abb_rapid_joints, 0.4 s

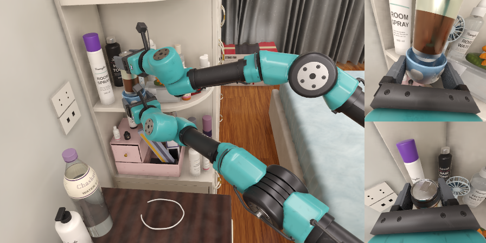R joints -5 55 53 -125 26 -71, 983 -230 1228, 96 -25 -12, -26 -97 0, 55. L joints -25 86 23 -47 -12 28, 961 -217 1079, 81 -58 1, -58 -81 -1, 79. Camera 435 445 1575, 38 -71 -59, -90 -42 -7
T_ROB_R: MoveAbsJ [-4.9,54.9,52.6,-125.1,26.2,-70.6], vmax, fine, tool0;
T_ROB_R: g_MoveTo 55.2;
T_ROB_L: MoveAbsJ [-25.4,86.5,22.5,-47.0,-11.9,27.9], vmax, fine, tool0;
T_ROB_L: g_MoveTo 78.7;

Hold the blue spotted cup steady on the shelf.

T_ROB_R: MoveAbsJ [-4.5,55.4,52.4,-126.4,26.1,-69.4], vmax, fine, tool0;
T_ROB_R: g_MoveTo 45.3;
T_ROB_L: MoveAbsJ [-25.4,86.4,22.7,-46.9,-11.9,27.8], vmax, fine, tool0;
T_ROB_L: g_MoveTo 71.0;
